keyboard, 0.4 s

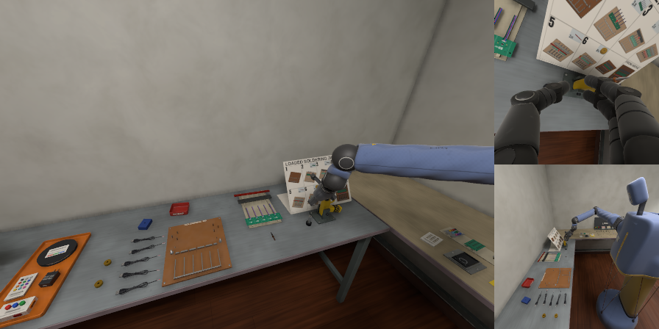R 349 546 711, 15 77 62, 83 -44 35, 24, tips 0 -24 177, 15 23 178, -15 23 178. Base. Head -16 27. Camera 1524, 0 46 89, 100 0 0

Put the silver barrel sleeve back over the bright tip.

> a32 f69 s19 k5 q2 j2
